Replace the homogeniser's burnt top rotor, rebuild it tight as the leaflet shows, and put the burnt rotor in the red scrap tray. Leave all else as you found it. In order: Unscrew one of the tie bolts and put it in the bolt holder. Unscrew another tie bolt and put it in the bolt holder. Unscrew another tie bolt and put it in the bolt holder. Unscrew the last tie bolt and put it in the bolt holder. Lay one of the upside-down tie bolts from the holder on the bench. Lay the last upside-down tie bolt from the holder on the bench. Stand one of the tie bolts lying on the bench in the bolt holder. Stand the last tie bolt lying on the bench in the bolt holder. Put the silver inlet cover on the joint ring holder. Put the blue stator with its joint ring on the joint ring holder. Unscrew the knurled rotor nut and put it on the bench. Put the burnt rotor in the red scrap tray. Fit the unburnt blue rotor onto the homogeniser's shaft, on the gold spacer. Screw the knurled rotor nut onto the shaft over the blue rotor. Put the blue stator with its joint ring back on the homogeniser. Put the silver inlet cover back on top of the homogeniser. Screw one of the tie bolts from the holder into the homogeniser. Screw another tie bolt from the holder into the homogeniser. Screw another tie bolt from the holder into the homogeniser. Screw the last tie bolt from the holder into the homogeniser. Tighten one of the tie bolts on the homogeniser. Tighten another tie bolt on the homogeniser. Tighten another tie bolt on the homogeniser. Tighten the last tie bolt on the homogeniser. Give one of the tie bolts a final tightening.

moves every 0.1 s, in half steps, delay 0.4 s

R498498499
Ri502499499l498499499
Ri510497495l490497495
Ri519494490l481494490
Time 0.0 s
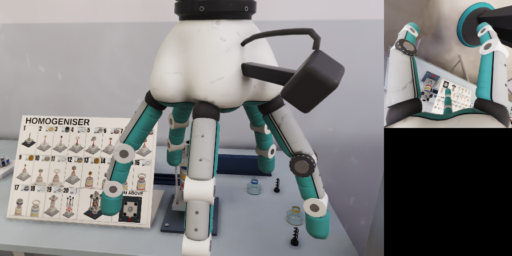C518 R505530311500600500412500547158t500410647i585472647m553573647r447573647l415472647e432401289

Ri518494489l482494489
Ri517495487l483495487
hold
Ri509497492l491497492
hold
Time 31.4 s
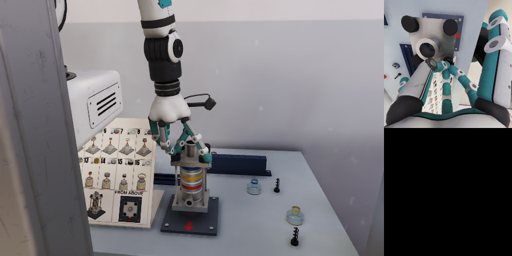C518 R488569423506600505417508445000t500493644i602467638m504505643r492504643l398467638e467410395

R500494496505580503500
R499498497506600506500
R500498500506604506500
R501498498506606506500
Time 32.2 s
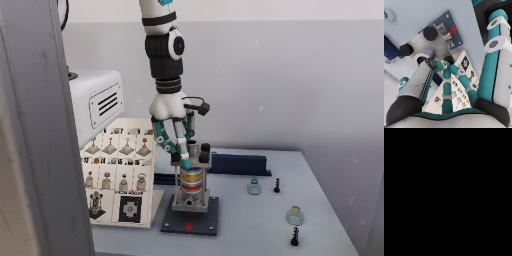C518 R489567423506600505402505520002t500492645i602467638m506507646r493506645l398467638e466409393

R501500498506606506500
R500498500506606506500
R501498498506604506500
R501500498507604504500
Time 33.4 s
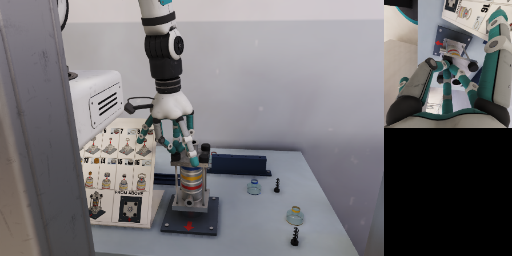C518 R489568423506600504575492565002t500492645i602467638m506507646r493506645l398467638e466409393

R502518496491394495500
R502518496492394494500
R502518496492392494500
R504518497491392495500
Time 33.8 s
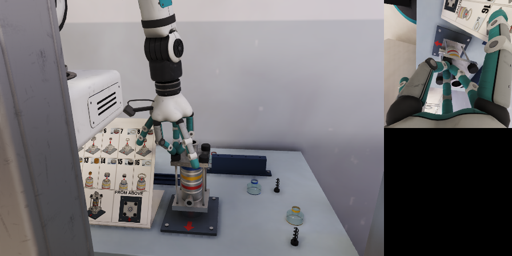C518 R489569423506600505553492584001t500493644i602467638m505507645r492505645l398467638e467410394

R505518498491392495500
R505518498491392495500
R504518500494392494500
R504518500494392494500
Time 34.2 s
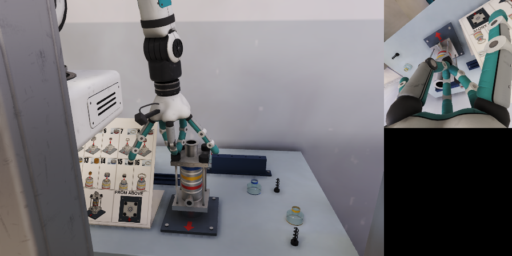C518 R489569423507600506488495599001t500493644i602467638m505507644r492505645l398467638e467410394

R506518501494392494500
R506518501494392494500
R505518503494392494500
R505518503494392494500
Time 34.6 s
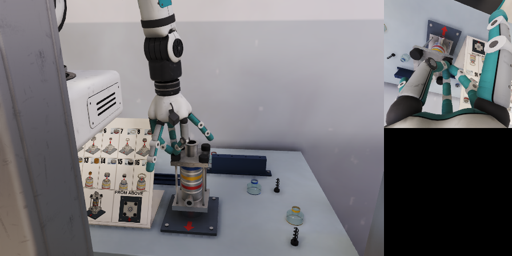C518 R488569423506600505416502555000t500492644i602467638m505506644r492505644l398467638e467410394

R505516503494400494500
R506516501496436498500
R504516500498474499500
hold
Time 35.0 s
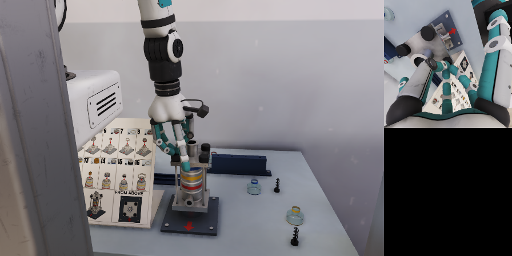C518 R488569423506600505402507480000t500493644i602467638m505505643r492504644l398467638e467410395

hold
R504502500
R504490500500506500500
R503490499504542502500
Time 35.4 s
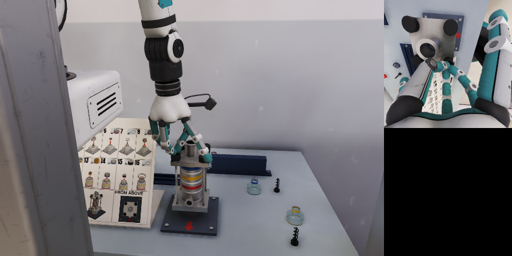C518 R489569423506600505417508445000t500493644i602467638m504505643r492503643l398467638e467410395

R501494498505580503500
R501496498506600506500
R501498498506604506500
R501500498506606506500
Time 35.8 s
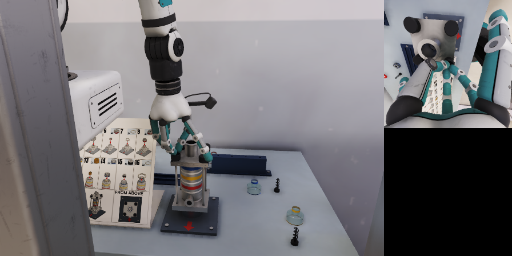C518 R489568423506600505416508447002t500492645i602467638m506507645r492506645l398467638e466409393

R500500500507606504500
R500500500507604504500
R499500497506604506500
R499500497506606506500
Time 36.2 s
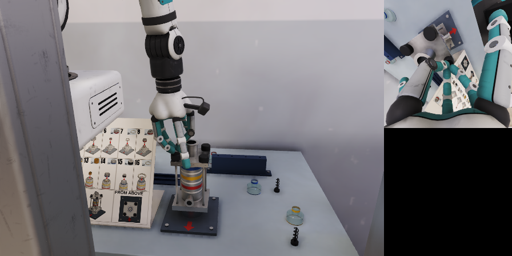C518 R489567423506600505401505511002t500492645i602467638m506507646r493506645l398467638e466409393

R501498498506606506500
R501498498506604506500
R501500498507604504500
R501500498507604504500
